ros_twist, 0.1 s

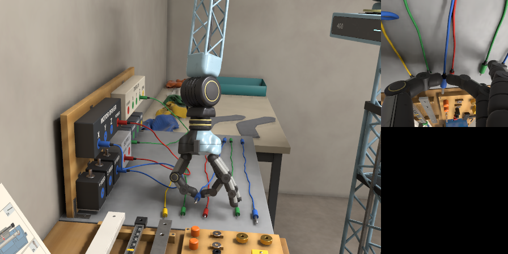R 671 215 39, 3 29 -96, -94 33 7, 6, tips 0 -16 158, 30 100 174, 0 13 160, -30 94 176. Base. Camera 880 1143 529, -18 -94 -30, -98 18 4

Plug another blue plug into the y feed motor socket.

twist: {linear: {x: 0.001, y: 0.016, z: 0.034}, angular: {x: 0.01, y: 0.04, z: -0.13}}
gripper: {position: 0.000}
thumb: {thumb_x: 0.000, thumb_y: 0.000, thumb_z: 0.000}
index: {index_x: 0.000, index_y: 0.000, index_z: 0.000}
middle: {middle_x: 0.000, middle_y: 0.000, middle_z: 0.000}
ring: {ring_x: 0.000, ring_y: 0.000, ring_z: 0.000}
cmd_vel: {linear: {x: 0.000, y: 0.000}, angular: {z: 0.00}}
